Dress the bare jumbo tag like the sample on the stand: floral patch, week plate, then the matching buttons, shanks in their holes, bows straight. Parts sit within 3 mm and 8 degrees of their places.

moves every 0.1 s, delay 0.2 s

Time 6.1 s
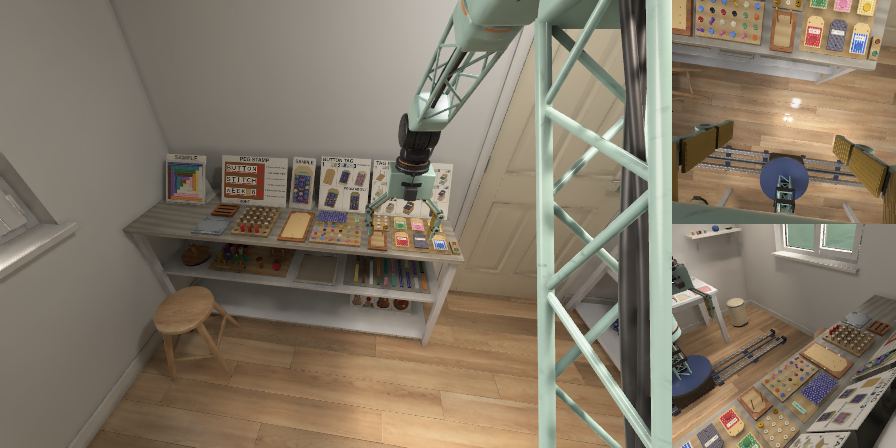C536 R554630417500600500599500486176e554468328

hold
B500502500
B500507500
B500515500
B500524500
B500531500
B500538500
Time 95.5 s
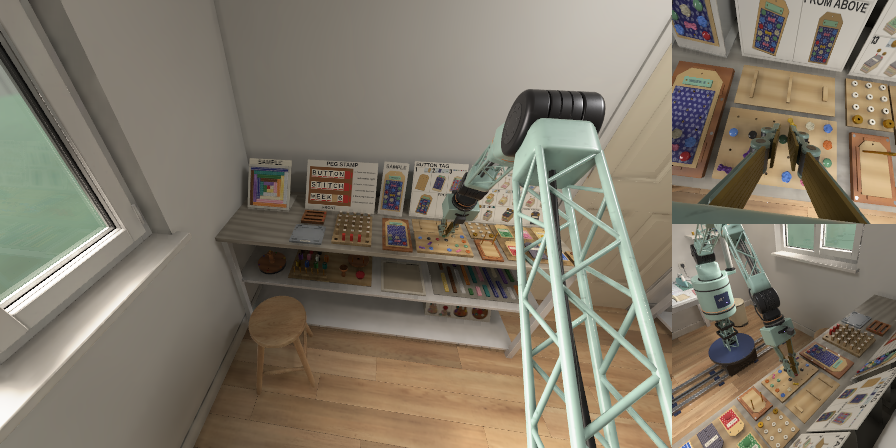C536 R629685494506592539599500486017e599532375

R453500506
R454500505
R454500505
R455500505
R459500505
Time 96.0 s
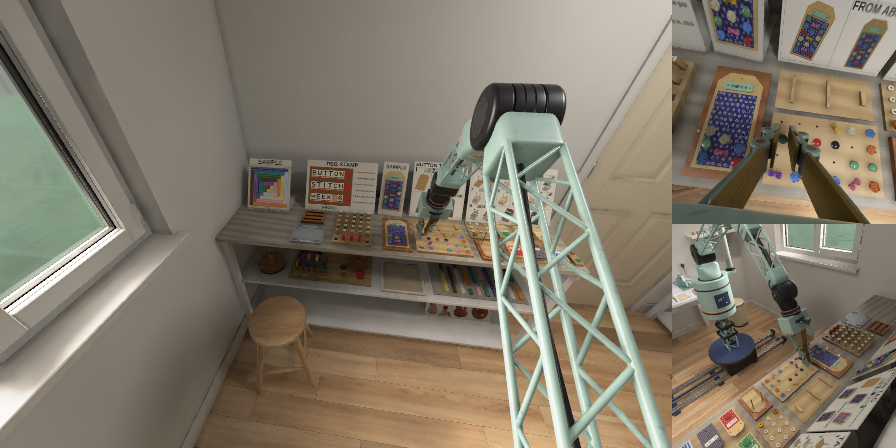C536 R604686497506592539599499486017e584529378

R466501504
R476501503
R486501502
R493502501
R498503500
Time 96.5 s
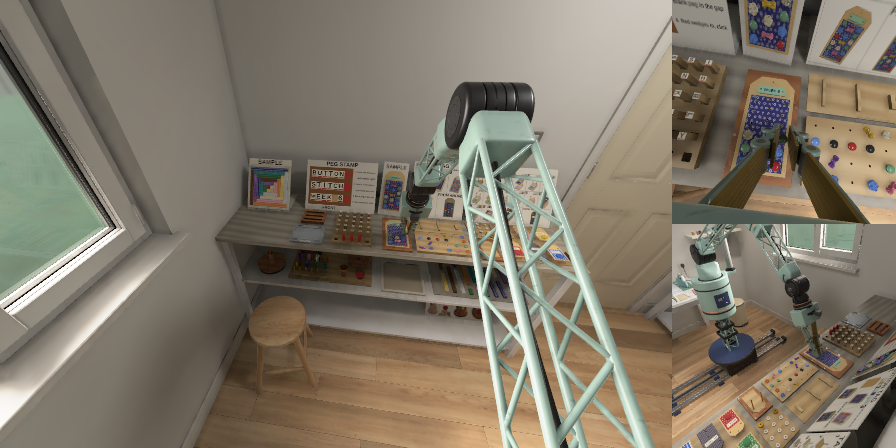C536 R587686500506592538599499486017e572529380

R500502500
hold
hold
R500504500
R500508500
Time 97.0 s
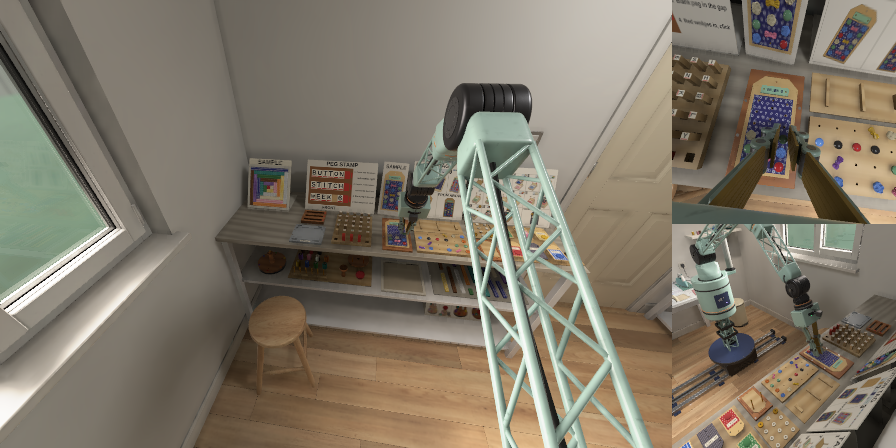C536 R586687500506592539599500486017e571530380

R500508500
R500506500
R500504500
R500504500
R500502500
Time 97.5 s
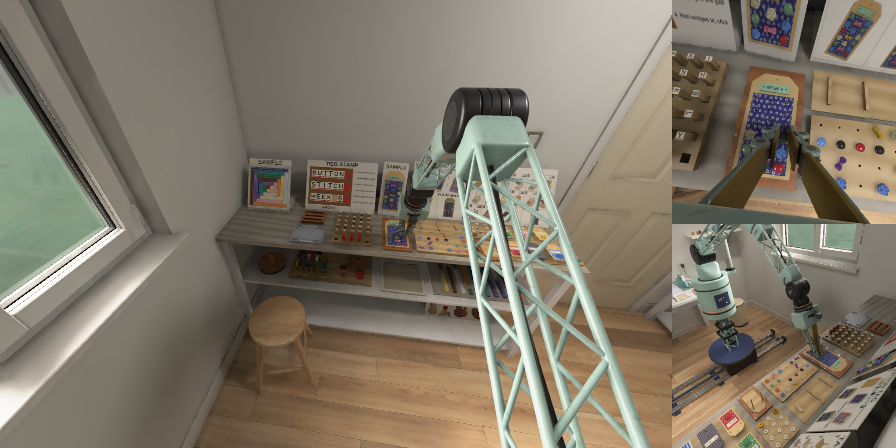C536 R586690500506592539599500486017e571531381

R500501500
hold
hold
R500500500500500500510
R500500500500500500505
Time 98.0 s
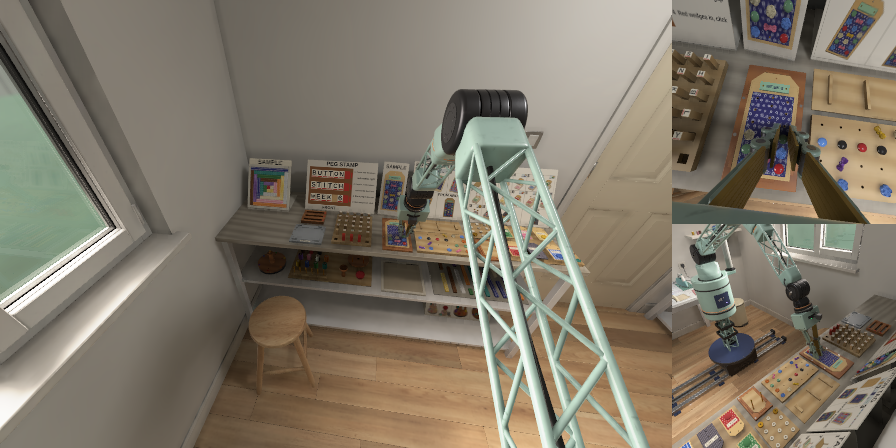C536 R586691500506592539599500486017e571532381

hold
hold
hold
R500497500
R500494500
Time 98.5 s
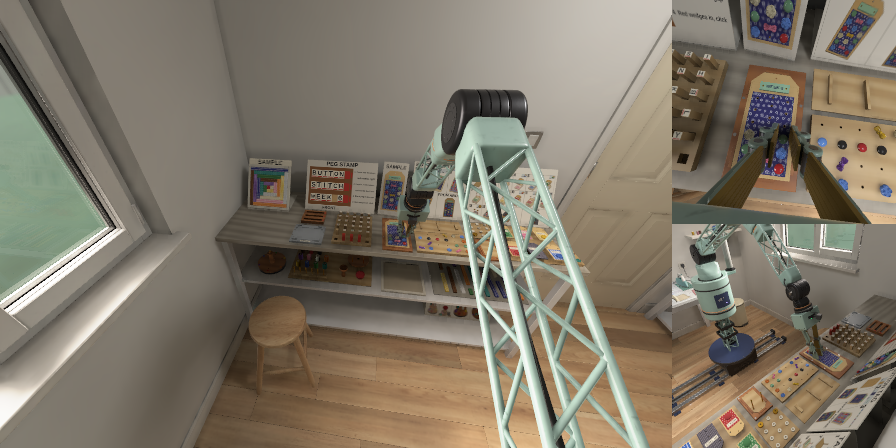C536 R586691500506592539599500486022e571532381

R501492500
R502492500500501500511
R506493500500504500500
R511494501500508500500
R521497502500513500500
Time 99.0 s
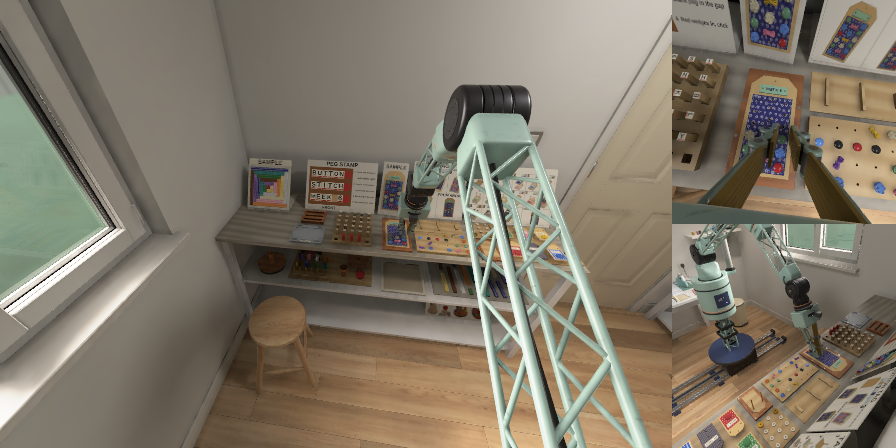C536 R586687500506592539599500485022e571530380

R529499501499517500500
R535499502500518500500
R538499502500518499500
R540500502500518499500
R541500503500518499500
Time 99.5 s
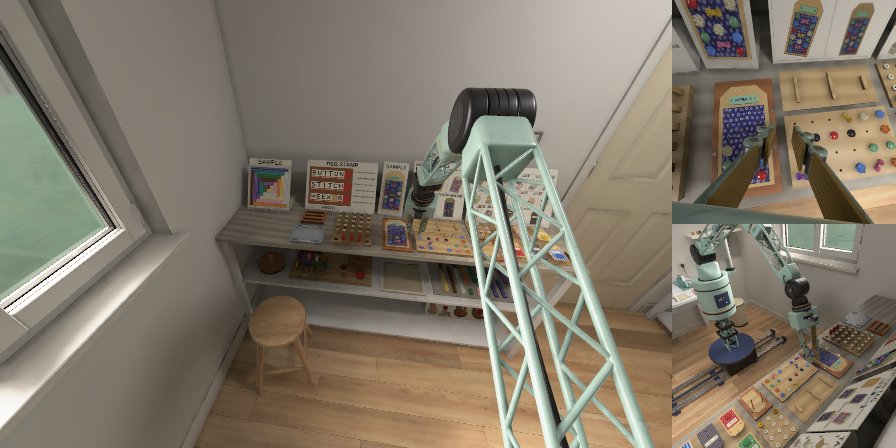C536 R600686500515592535591501459033e574531381

R541500503500519498500
R541500502500519498500
R540501502500518498500
R539500502501518498500
R535502502501518498500
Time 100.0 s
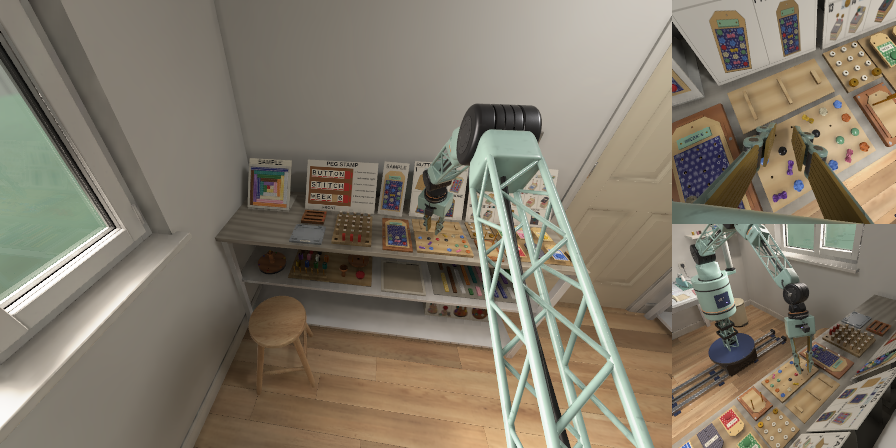C536 R620686501525593528575500433033e582539383

R530502502501518498500
R520504501500514498500
R512505501500509498500
R506503501500505498500
hold
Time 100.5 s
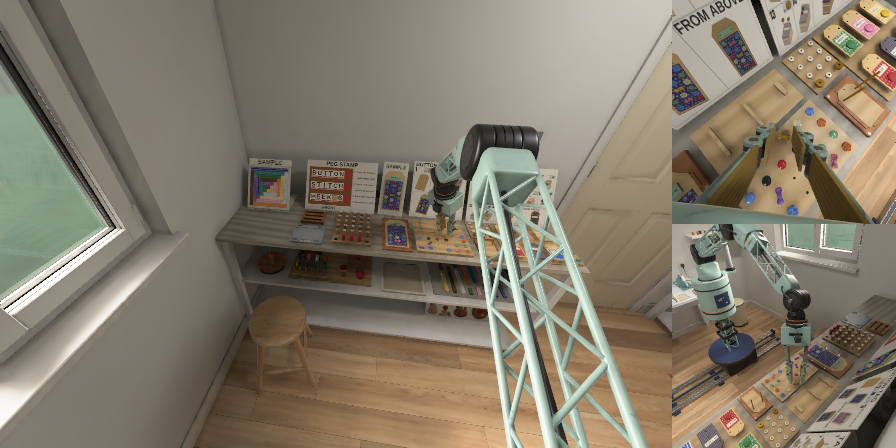C536 R637687502533593519549500413033e587549386

hold
hold
R500504500
R500507500500501500500
R500508500
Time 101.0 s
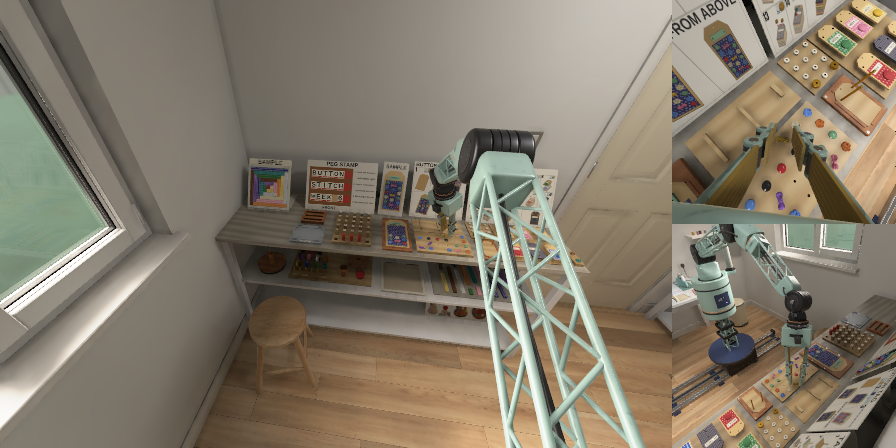C536 R638688502535592518547500412033e587552387

R500506500
R500504500
R500504500
hold
R500501500501500500491
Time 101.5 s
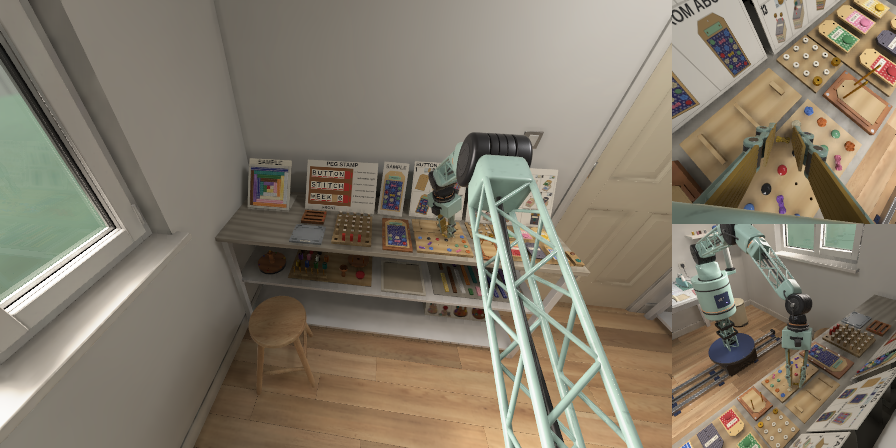C536 R638691502535592517546499411033e587554387

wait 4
R500500500500500500495
hold
hold
R500496500
R500492500
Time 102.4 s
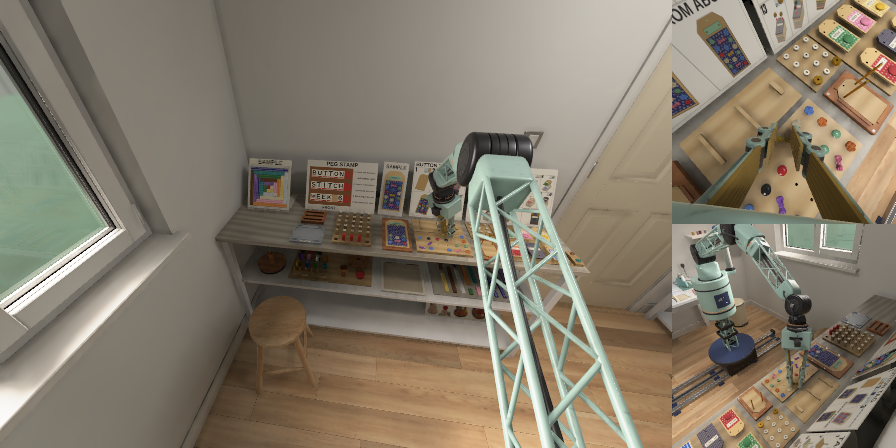C536 R638691502535592518546500411027e587554387

R499490500
R497490500499499500500
R493491500499496500500
R487492500500492500500
R477496501500487501500
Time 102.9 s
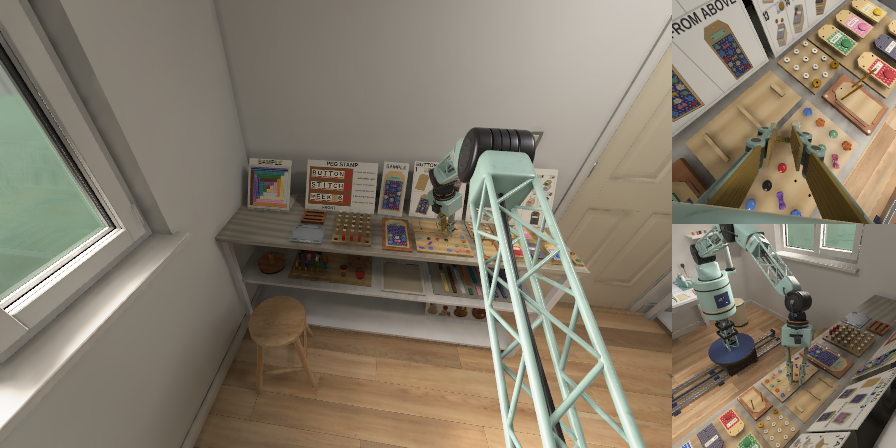C536 R637687502535592518547500412027e587551386

R467498501500483501500
R460498501500482501500
R456499501500482501500
R454500502499482501500
R454500501499482501500
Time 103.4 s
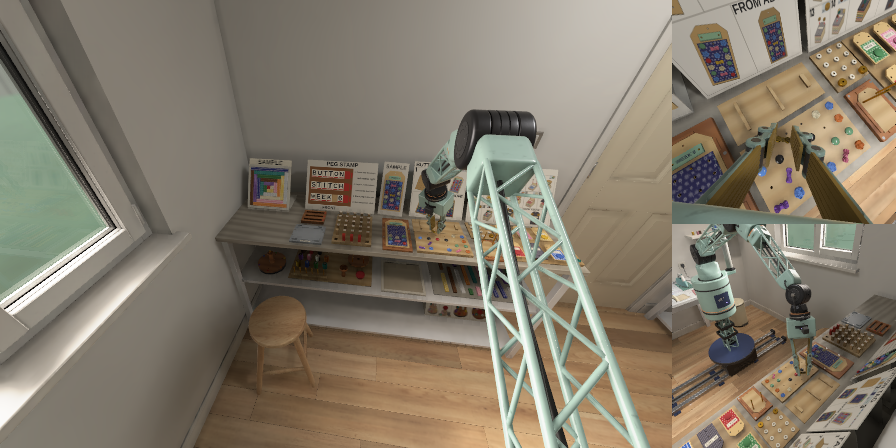C536 R621685503529592528569500428027e581542384

R455500501499482502500
R455499501500482502500
R455500502499482502500
R455501502499482502500
R459501501499482501500
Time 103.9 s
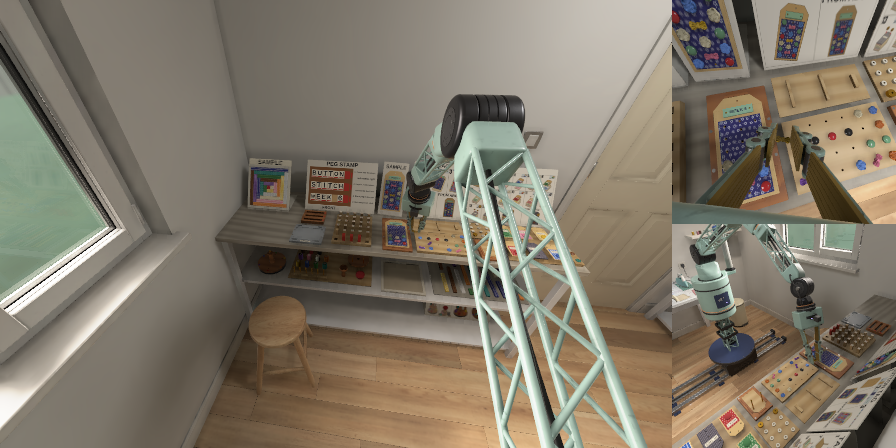C536 R597685504519592535589499454027e572534382

R467501501500482501500
R477501501500485502500
R486501501500490502500
R493502500500495502500
R498503500
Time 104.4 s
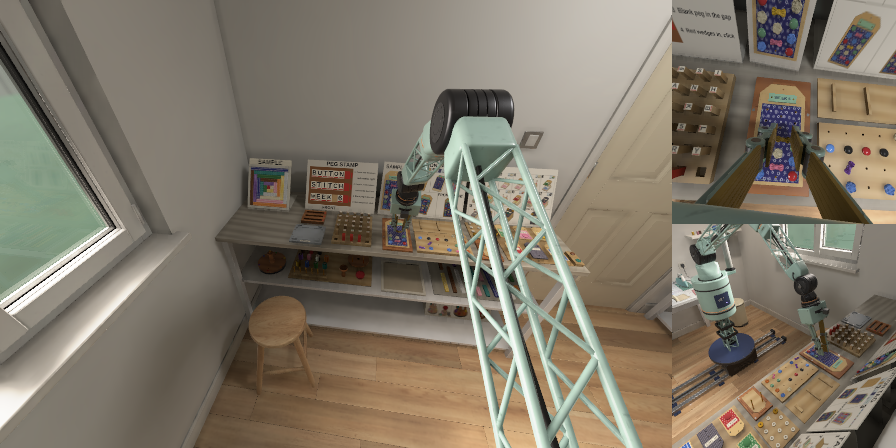C536 R579686504508592538598498483027e565532382

hold
hold
hold
hold
R500504500
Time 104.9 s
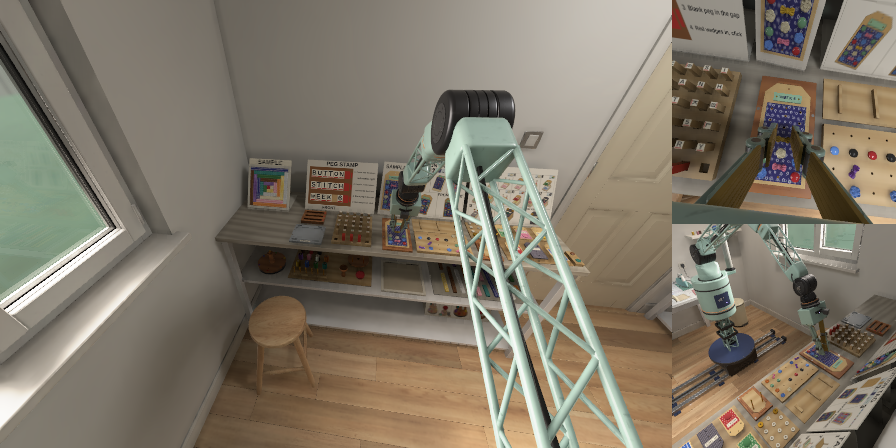C536 R578687504506592539599500485027e566532382

R500507500
R500508500
R500505500
R500504500
R500504500
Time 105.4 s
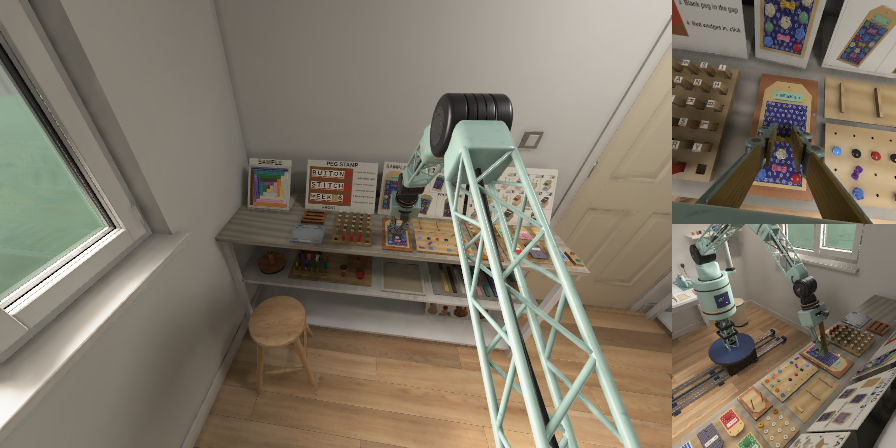C536 R578689504506592538599500485027e566534383

R500503500
R500502500
hold
hold
R500501500500500500510
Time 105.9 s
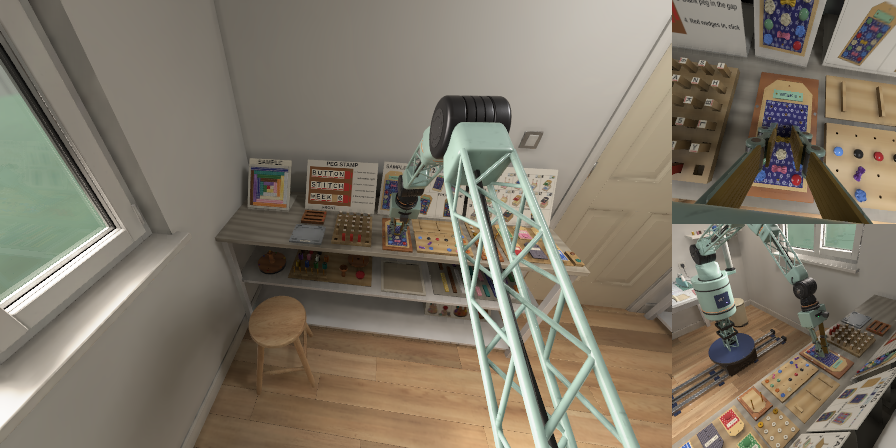C536 R578691504506592539599500485027e566535383

R500501500500500500505
hold
hold
R500499500
R500496500
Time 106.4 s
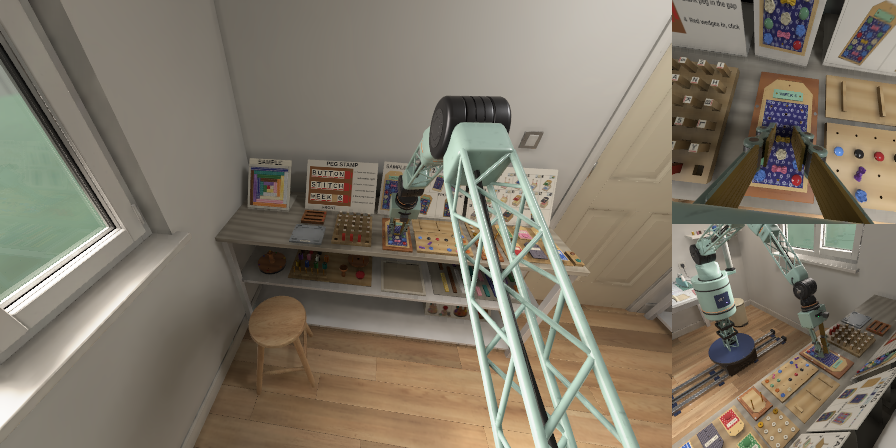C536 R578691504506592539599500485033e566535383

R500493500
R501492500
R503492500500500500491
R507493499
R512494497
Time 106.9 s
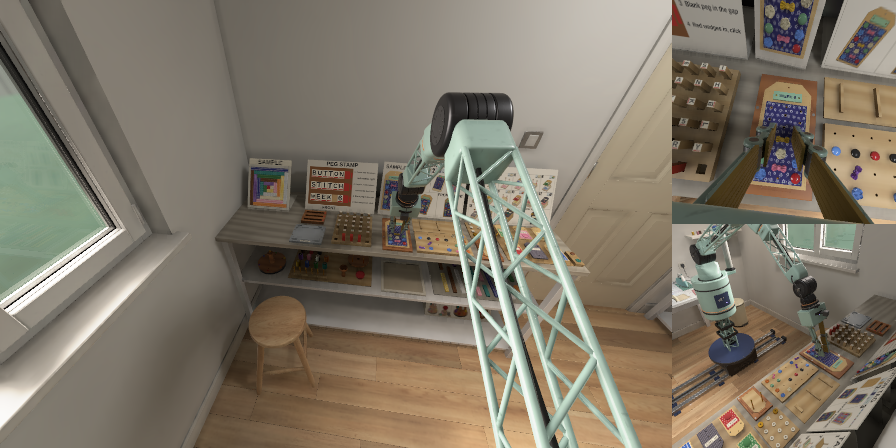C536 R578689504506592539599500485033e566534383

R522497495
R531499494
R539500493
R542500492
R544500491
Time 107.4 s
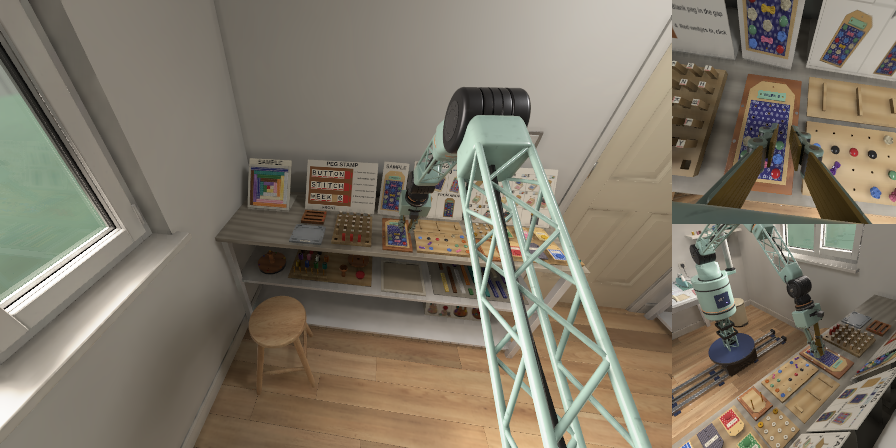C536 R587686503506592539599500485024e572531381

R544500491
R544501492
R543500492
R538501493
R532503494
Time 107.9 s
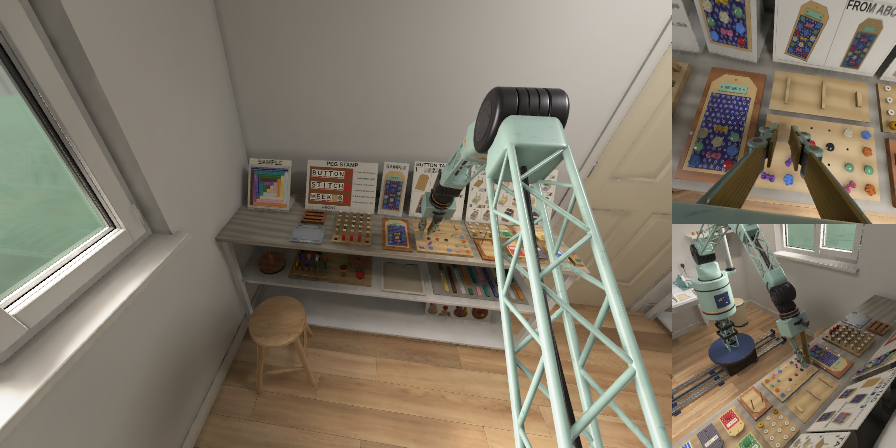C536 R612686498505592539599500485024e586531378

R522504496
R514504497
R506502498
hold
R500500500
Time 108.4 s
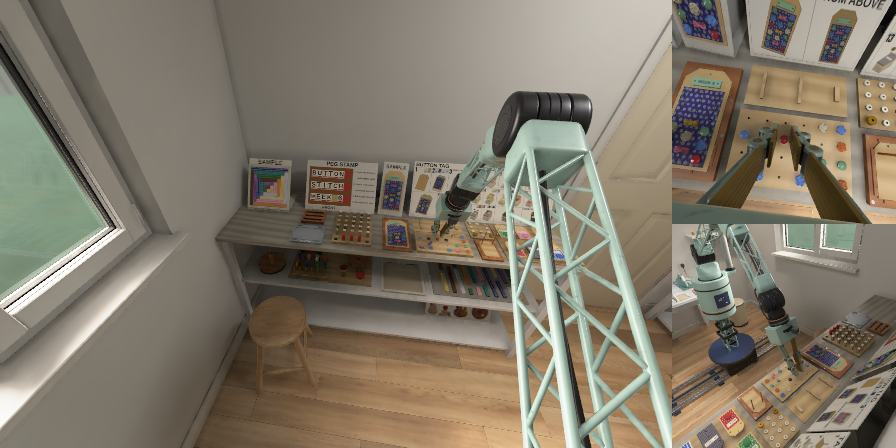C536 R625688495505592539599500485024e596533377

hold
R500501500
R500504500
R500507500500499500500
R500508501
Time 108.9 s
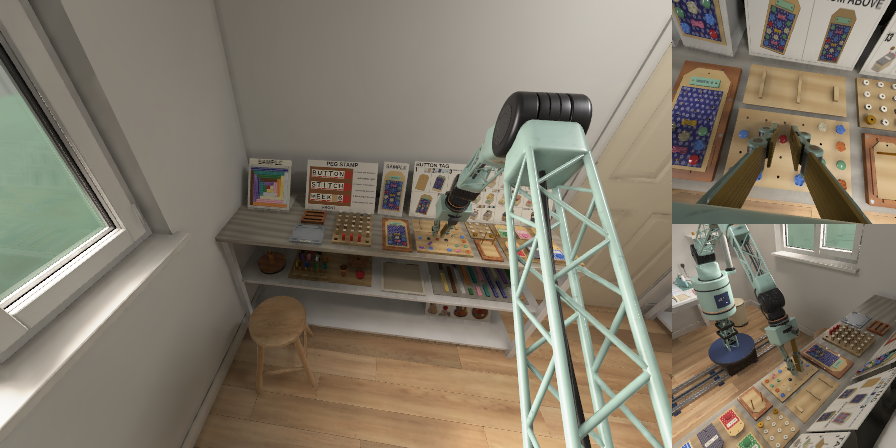C536 R626688495506592539599500485024e596533377

R500506500500500500500
R500504500
R500503500
hold
R500501500500500500491
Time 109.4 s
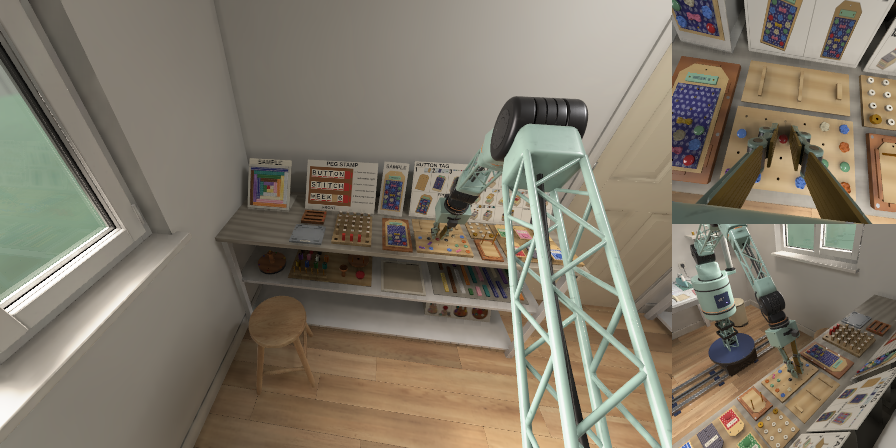C536 R625691495506592538599500486024e596535378

hold
hold
hold
hold
hold
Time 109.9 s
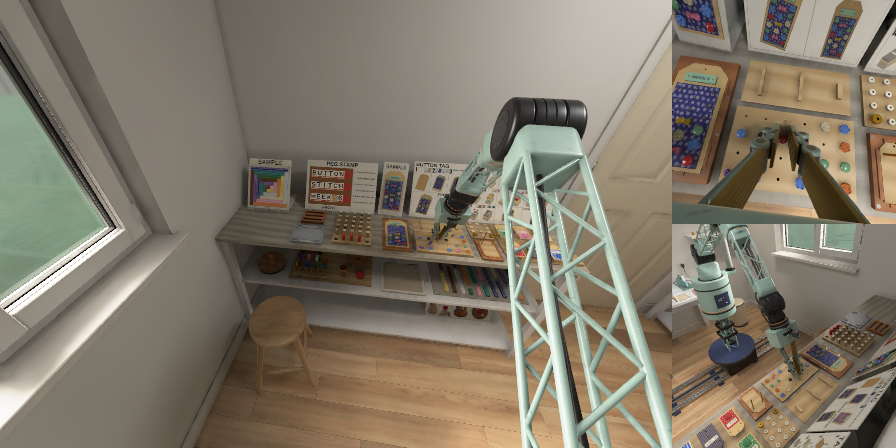C536 R626692495506592538599500486017e596535378

R500496500500500500496
R500493500
R499490500
R498490501
R492491502
R485492503
R474495506
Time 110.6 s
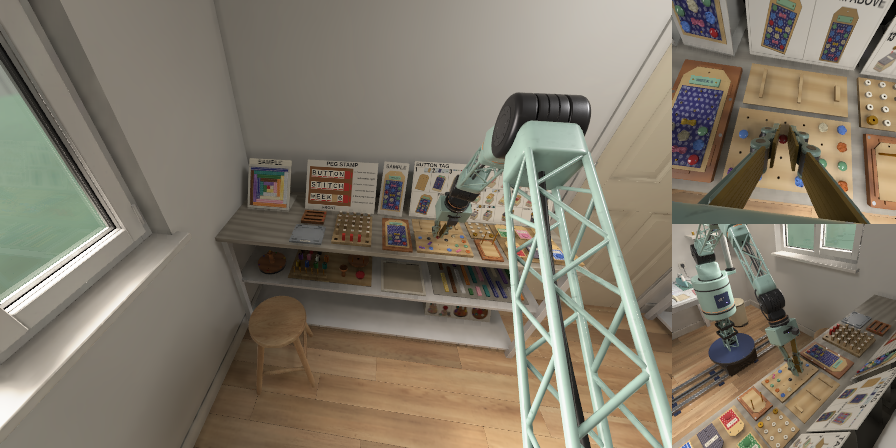C536 R625688495506592539599500486017e596533377

R464497509
R455500511
R450501511
R449500512
R449500512
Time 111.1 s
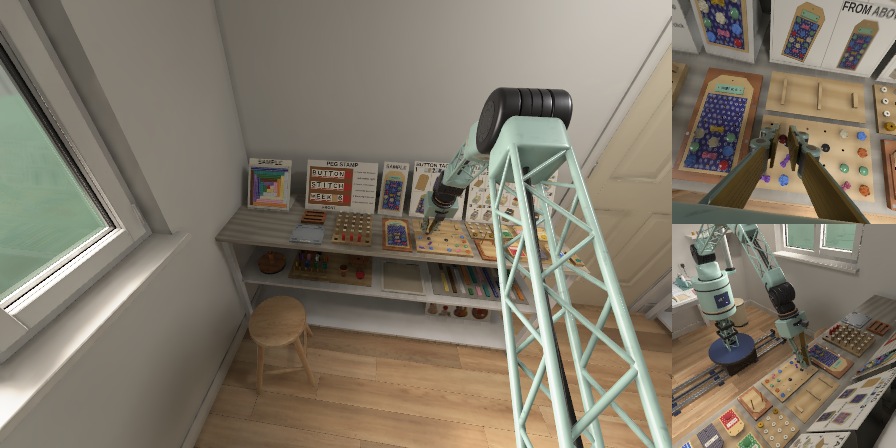C536 R610686499505592538599500486017e586531379

R449500512
R450500512
R456500511
R463501509
R474501506501499501500
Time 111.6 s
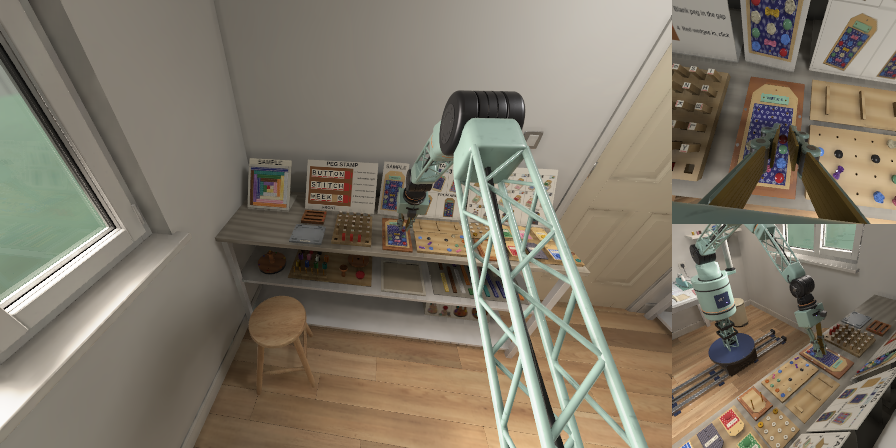C536 R583686505506592538599499486017e569533382

R484502503
R492503501
R497504500
hold
hold
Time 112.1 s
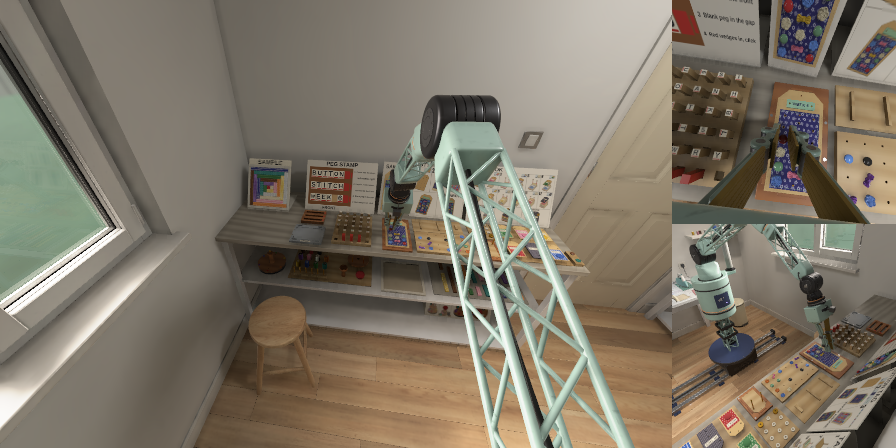C536 R570686508506592539599500486017e561535384

hold
R500503501
R500507501
R500508501
R500506500
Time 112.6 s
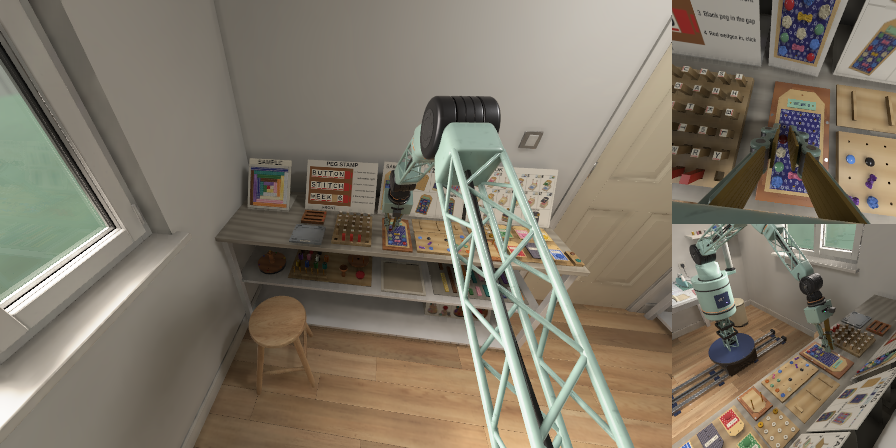C536 R570687509505592539599500486017e562536384

R500503500
R500503500
R500502500
R500501500
hold
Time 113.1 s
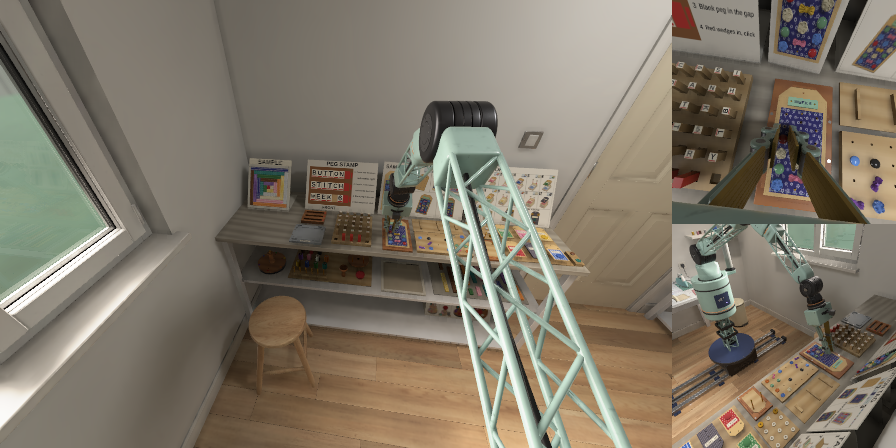C536 R570690509505592539599500486017e562538385

hold
hold
hold
hold
R500500500500500500510
R500500500500500500505
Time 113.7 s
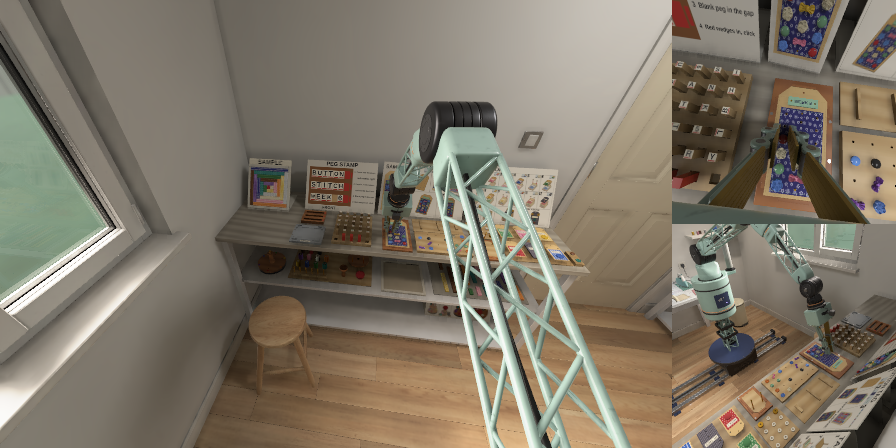C536 R570691509505592539599500486017e562538385

hold
hold
hold
R500498500
R500495500
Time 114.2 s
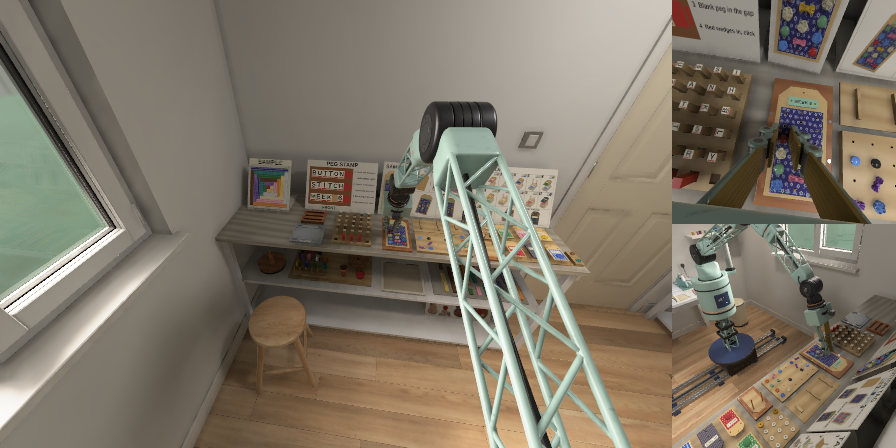C536 R570691509505592539599500486022e562538385

R501492500
R502491500500500500504
R507493500
R513495499
R524497498
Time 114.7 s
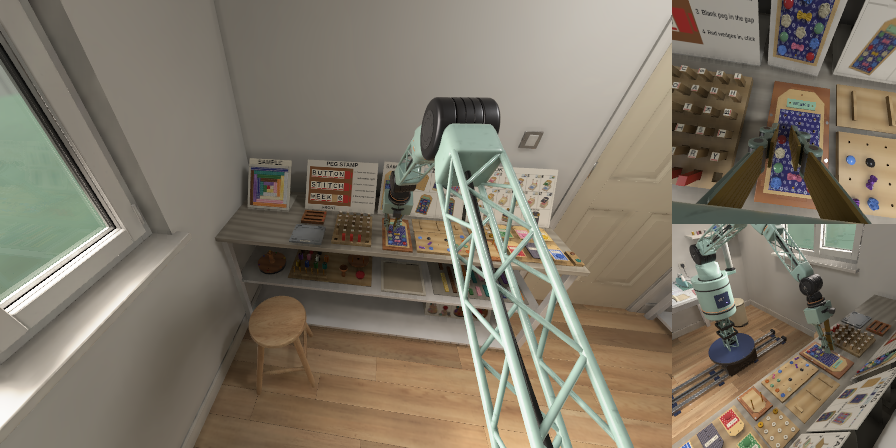C536 R571688509505592539599500486022e562536384

R534498496
R543499496
R548500495
R551500495
R551500495
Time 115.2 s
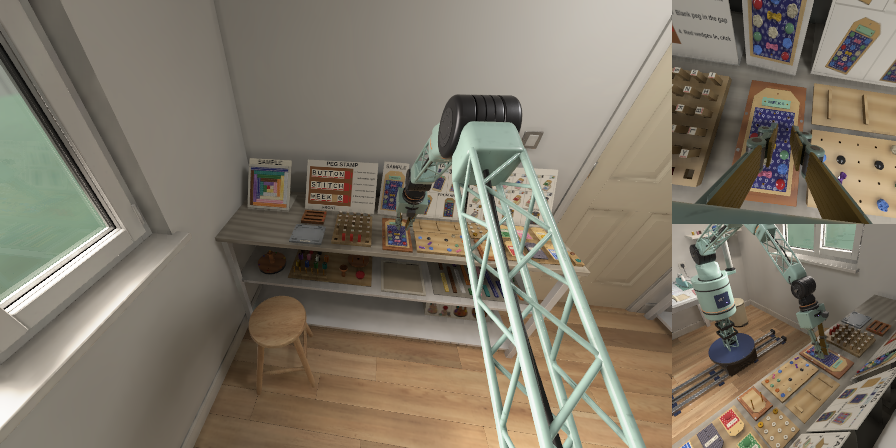C536 R587686507505592539599500486026e571535383

R550500495
R551500495
R551500496
R551500496
R550500495
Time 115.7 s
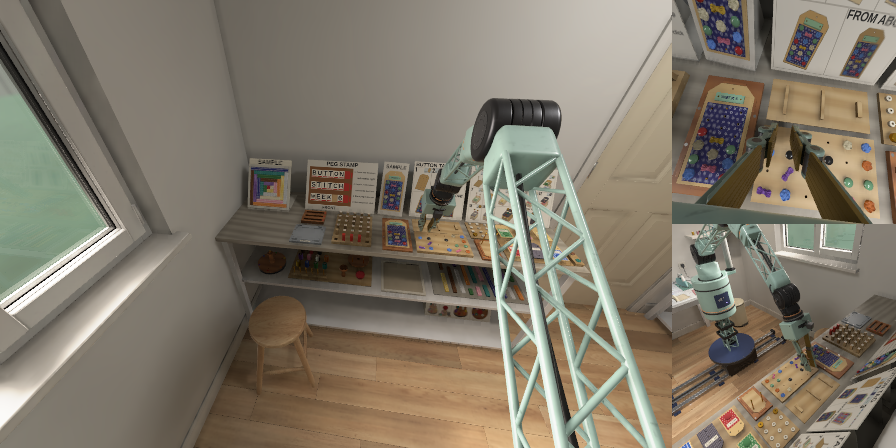C536 R612686505505592539599501486026e587536381

R551499495
R546501496
R539503497
R528504497
R518504498500501499500
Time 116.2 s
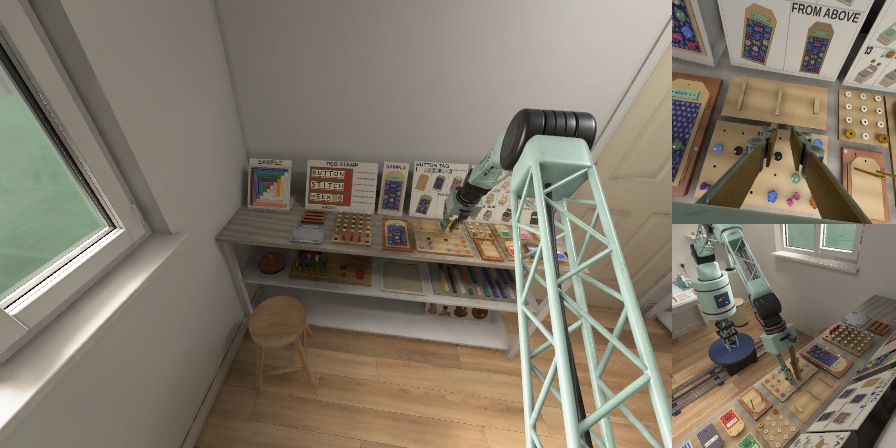C536 R640686502504592539599501487026e603540378

R509502499
hold
R500500500
hold
hold
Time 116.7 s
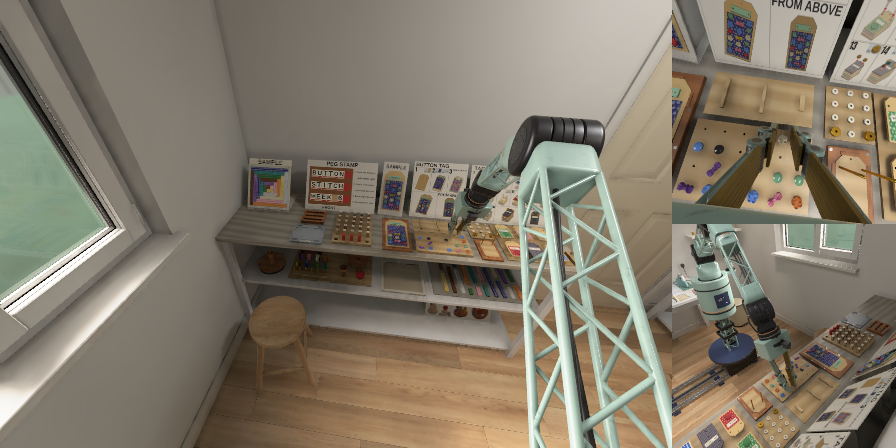C536 R647688501505592538599500486026e609543377

R500503500
R500507500
R500509500
R500507500
R500504500
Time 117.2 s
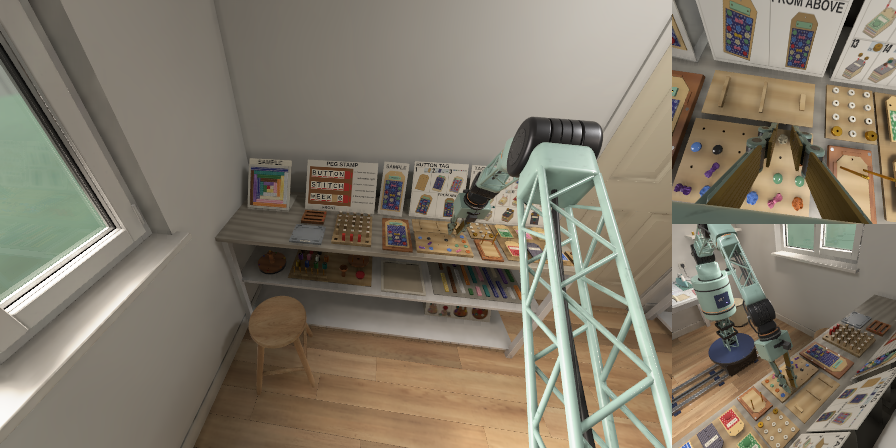C536 R647690501505592538599500486026e608544378

R500503500
R500502500
R500501500500500500491
hold
hold
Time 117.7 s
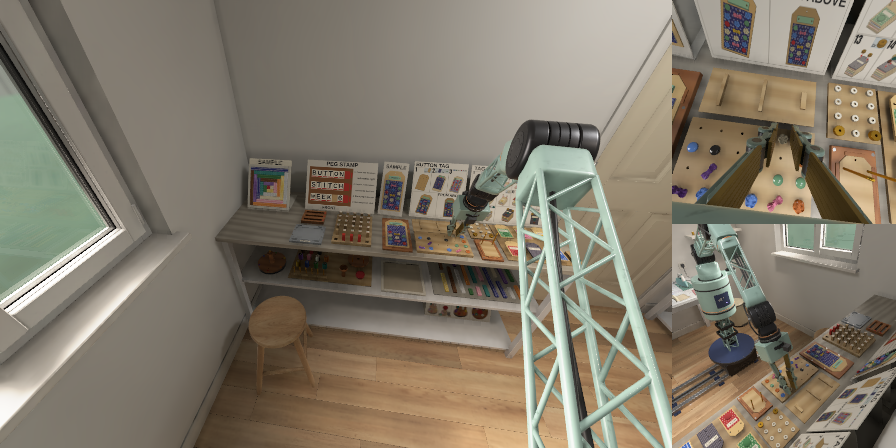C536 R647691501506592538599500486026e609546378

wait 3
R500500500500500500496
hold
hold
R500496500
R500493500
R499490500
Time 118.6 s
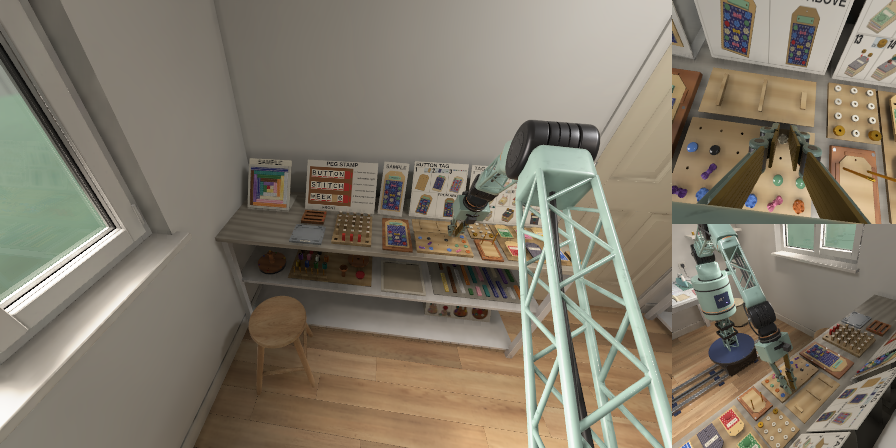C536 R647691501505592538599500486020e609546378

R497491500
R493492500
R487492501
R477495502
R467497503
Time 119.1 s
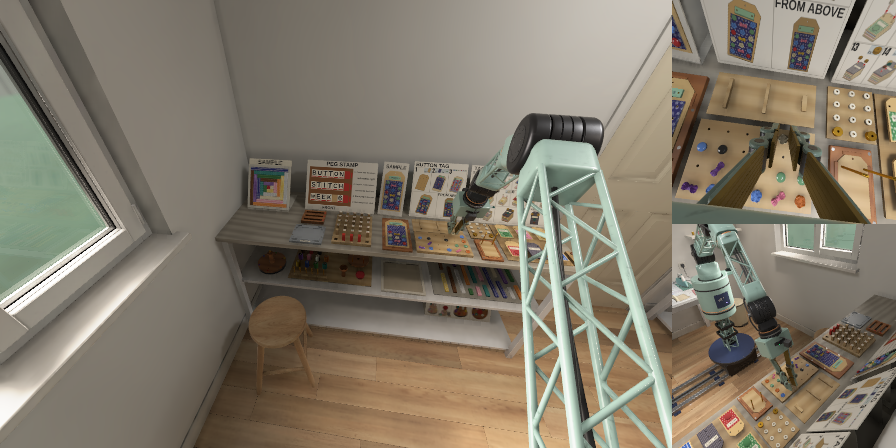C536 R645687501505592539599500486020e607542377

R459499504
R454500503
R453499504
R454500504
R454500504
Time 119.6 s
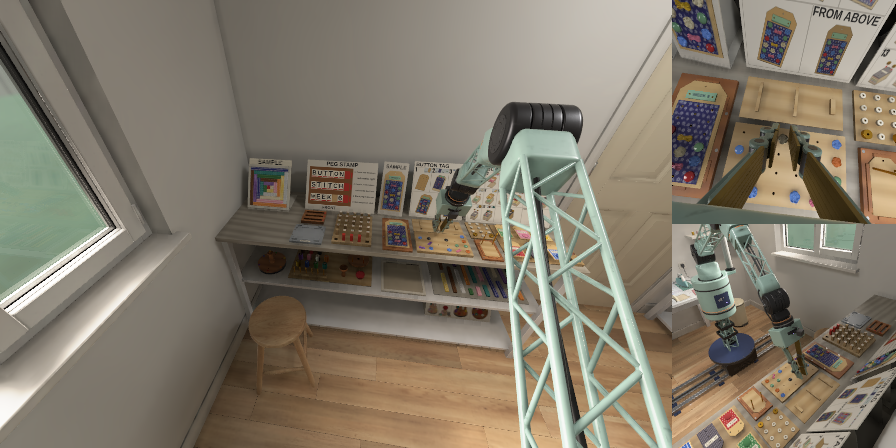C536 R625686503506592539599500486020e596537379

R454500503
R454500503
R454501503
R459501503
R466501503
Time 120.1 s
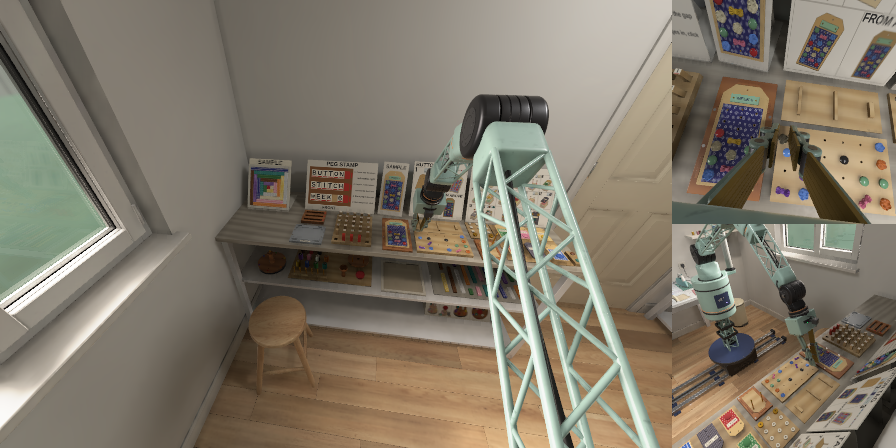C536 R601685505506592539599500486020e581534381

R476501502
R486501501500499501500
R493502500
R498503500
hold
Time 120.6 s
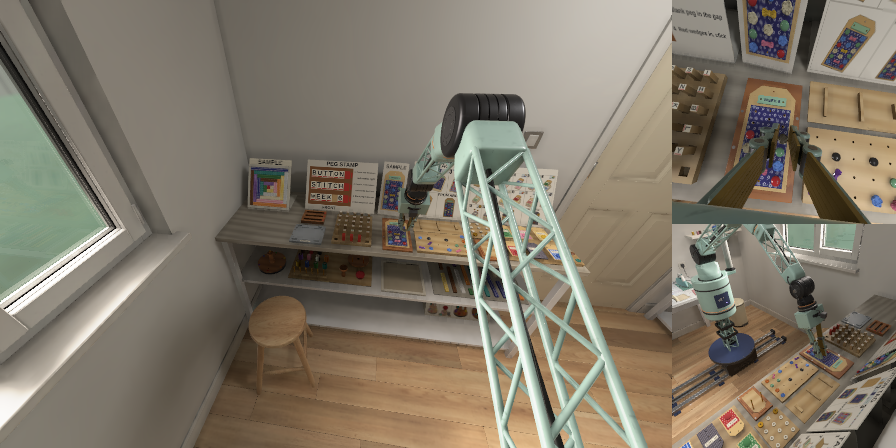C536 R587686506506592538599500486020e572534382

hold
hold
hold
R500504501
R499507501
R499508501
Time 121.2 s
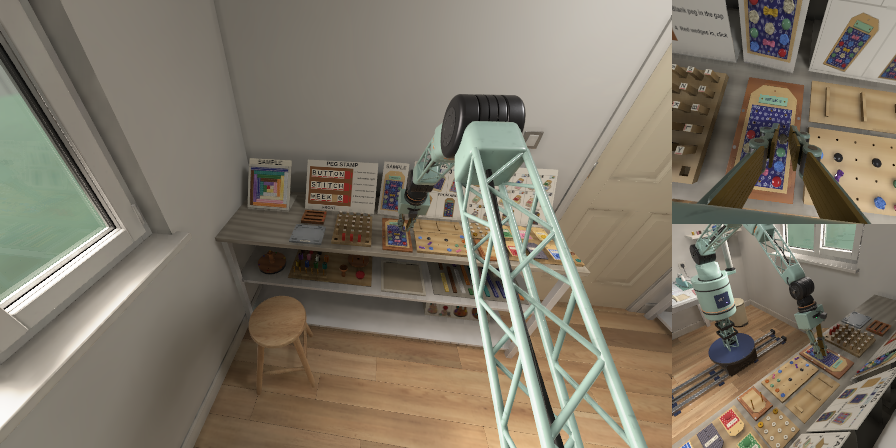C536 R587687506505592538599500486020e572534382

R500506500
R500504500
R500504500
R500502500
R500502500
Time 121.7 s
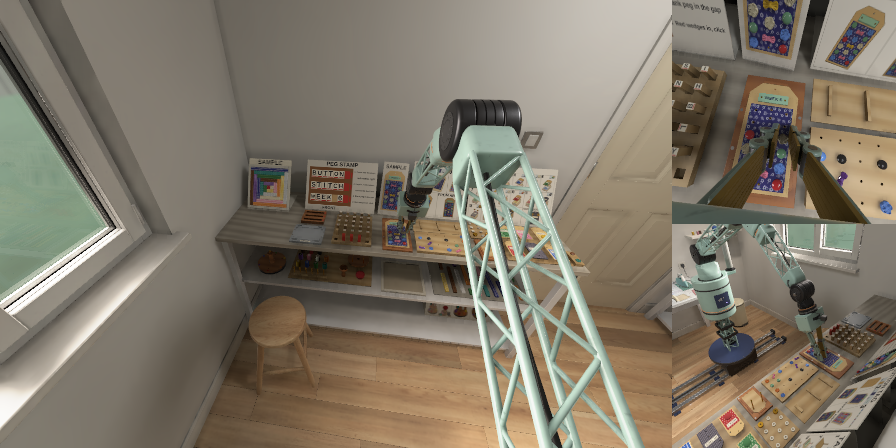C536 R586690506505592538599500486020e572537383

hold
hold
hold
hold
hold
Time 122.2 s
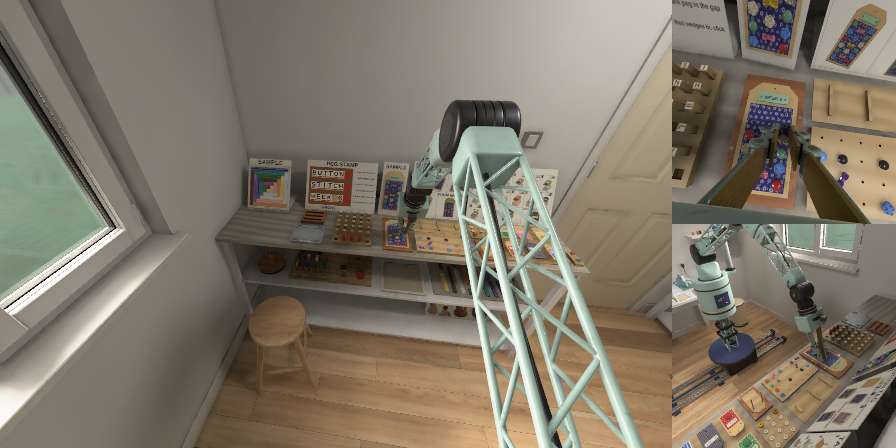C536 R586691506505592539599500486020e572537384

R500501500500501500510
R500501500500501500505
hold
hold
R500499500
